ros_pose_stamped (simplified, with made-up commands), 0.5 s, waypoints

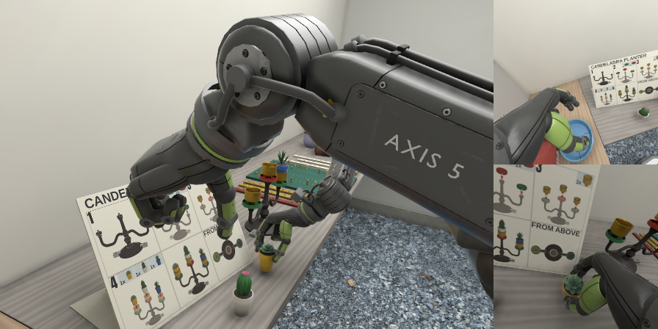R 427 -124 59, 22 32 -92, 82 -58 0, 39, tips 15 17 124, 24 71 126, 6 72 125, -10 40 59, -21 40 54. L 437 368 360, -4 -38 -93, -100 9 0, 62, tips 15 -8 124, 24 -86 126, 6 -85 126, -10 -40 66, -22 -39 60. Base. Camera 292 723 545, 23 -93 -29, -96 -27 9
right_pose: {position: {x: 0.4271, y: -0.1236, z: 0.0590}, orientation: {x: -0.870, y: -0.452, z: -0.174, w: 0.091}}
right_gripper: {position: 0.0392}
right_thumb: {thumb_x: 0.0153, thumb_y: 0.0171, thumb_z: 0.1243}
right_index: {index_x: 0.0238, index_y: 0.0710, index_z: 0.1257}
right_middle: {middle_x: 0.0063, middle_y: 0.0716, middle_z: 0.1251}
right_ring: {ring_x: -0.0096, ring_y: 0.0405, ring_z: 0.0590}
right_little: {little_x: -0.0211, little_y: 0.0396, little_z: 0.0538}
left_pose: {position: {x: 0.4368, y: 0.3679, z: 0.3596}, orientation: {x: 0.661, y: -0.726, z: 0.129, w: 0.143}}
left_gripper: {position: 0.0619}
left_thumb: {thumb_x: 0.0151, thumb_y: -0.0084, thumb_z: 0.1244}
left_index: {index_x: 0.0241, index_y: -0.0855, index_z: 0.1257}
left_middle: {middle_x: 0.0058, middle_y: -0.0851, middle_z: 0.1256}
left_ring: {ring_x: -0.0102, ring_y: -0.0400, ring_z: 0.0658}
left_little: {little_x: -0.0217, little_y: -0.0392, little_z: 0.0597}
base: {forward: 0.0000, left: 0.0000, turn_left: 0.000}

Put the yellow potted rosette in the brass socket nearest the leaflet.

right_pose: {position: {x: 0.4488, y: -0.1589, z: 0.1635}, orientation: {x: -0.900, y: -0.390, z: -0.179, w: 0.078}}
right_gripper: {position: 0.0245}
right_thumb: {thumb_x: 0.0163, thumb_y: 0.0315, thumb_z: 0.1222}
right_index: {index_x: 0.0227, index_y: 0.0634, index_z: 0.1237}
right_middle: {middle_x: 0.0063, middle_y: 0.0650, middle_z: 0.1238}
right_ring: {ring_x: -0.0102, ring_y: 0.0419, ring_z: 0.0565}
right_little: {little_x: -0.0214, little_y: 0.0415, little_z: 0.0509}
left_pose: {position: {x: 0.4368, y: 0.3677, z: 0.3600}, orientation: {x: 0.661, y: -0.726, z: 0.129, w: 0.143}}
left_thumb: {thumb_x: 0.0153, thumb_y: -0.0081, thumb_z: 0.1244}
left_index: {index_x: 0.0240, index_y: -0.0857, index_z: 0.1257}
left_middle: {middle_x: 0.0058, middle_y: -0.0852, middle_z: 0.1256}
left_ring: {ring_x: -0.0103, ring_y: -0.0409, ring_z: 0.0652}
left_little: {little_x: -0.0212, little_y: -0.0391, little_z: 0.0591}
base: {forward: -0.0002, left: 0.0000, turn_left: 0.000}
